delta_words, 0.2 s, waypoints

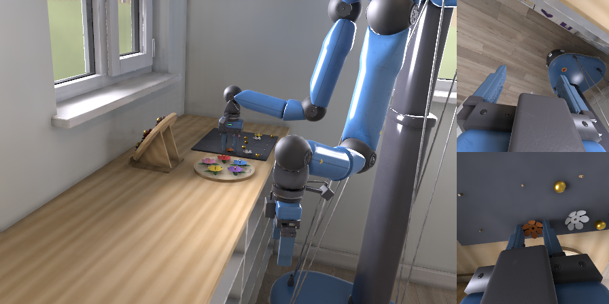R 40 577 1616, 0 100 0, 98 0 -21, 35. L 150 510 795, 0 100 0, 0 0 100, 94. Base. Camera 603, 2 35 94, 100 -6 0

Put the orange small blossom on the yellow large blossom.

R right 1 up 1 away 1 tipaway 0 close 4 B500500500
